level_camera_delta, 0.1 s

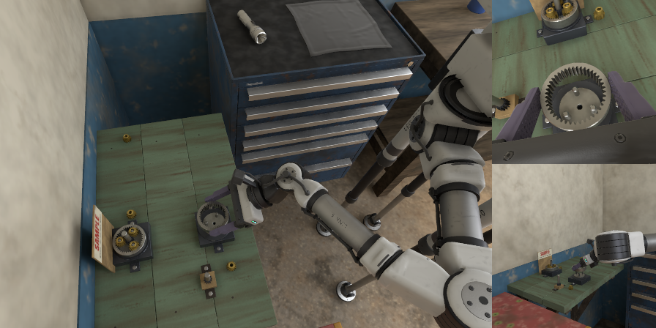R -38 700 288, -80 58 -15, -20 -1 98, 77. Camera 786, 5 85 53, 100 -6 0

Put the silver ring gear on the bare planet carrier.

R501504499500500500490
